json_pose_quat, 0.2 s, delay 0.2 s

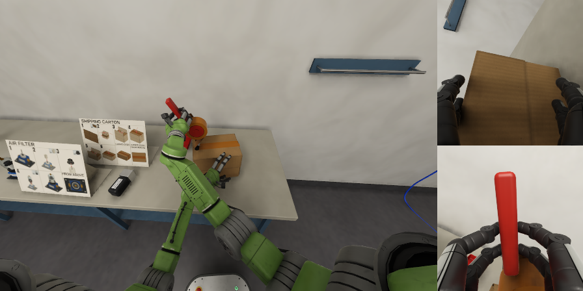R 704 143 410, 100 6 0, 5 -92 40, 15, tips 19 -16 146, 18 15 145, -18 16 145, -18 -15 146. L 603 -74 131, 69 -69 -20, -29 -1 -96, 126, tips 18 73 146, 18 -73 147, -18 -77 145, -18 73 147. Base. Head -3 44. Camera 114 -4 773, 72 -4 -69, -5 -100 0
{"right": {"position": [0.704, 0.143, 0.410], "rotation": [0.124, 0.687, 0.163, 0.697], "gripper": 0.015, "thumb": [0.019, -0.016, 0.146], "index": [0.018, 0.015, 0.145], "middle": [-0.018, 0.016, 0.145], "ring": [-0.018, -0.015, 0.146]}, "left": {"position": [0.603, -0.074, 0.131], "rotation": [0.180, -0.371, 0.679, -0.607], "gripper": 0.126, "thumb": [0.018, 0.073, 0.146], "index": [0.018, -0.073, 0.147], "middle": [-0.018, -0.077, 0.145], "ring": [-0.018, 0.073, 0.147]}, "base": [0.000, 0.000, 0.000], "head": [-0.054, 0.767]}

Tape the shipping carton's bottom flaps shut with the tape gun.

{"right": {"position": [0.703, 0.178, 0.403], "rotation": [0.155, 0.680, 0.192, 0.690], "gripper": 0.000, "thumb": [0.019, 0.017, 0.126], "index": [0.018, -0.029, 0.115], "middle": [-0.018, -0.029, 0.115], "ring": [-0.019, 0.028, 0.117]}, "left": {"position": [0.603, -0.074, 0.129], "rotation": [0.177, -0.373, 0.679, -0.607], "thumb": [0.018, 0.072, 0.147], "middle": [-0.018, -0.070, 0.147], "ring": [-0.018, 0.074, 0.146]}}
